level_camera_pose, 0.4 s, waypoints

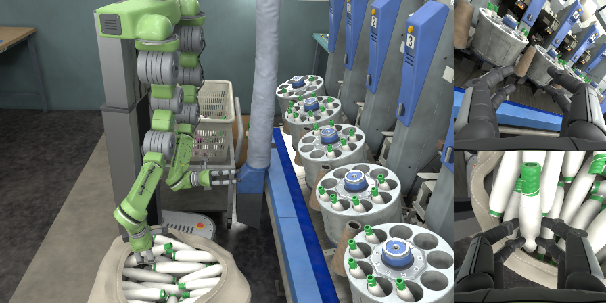R -240 932 914, 5 94 33, 21 32 -93, 32, tips 18 -23 146, 18 24 146, -18 16 144, -18 -17 145. L 63 826 1230, 96 -22 -17, -26 -48 -84, 54, tips 18 35 147, 18 -35 146, -18 -34 147, -18 35 147. Base. Camera 1566, 2 50 87, 100 -3 0
R440733478505594533521532407032t500500500i500500500m500500500r500500500 L516707558596478483474452416054t500500500i500500500m500500500r500500500 B500500500

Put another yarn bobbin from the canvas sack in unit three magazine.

R451721480506594534521532408018t500518494i500474491m500487496r500516495 L519701549596485475471456415054
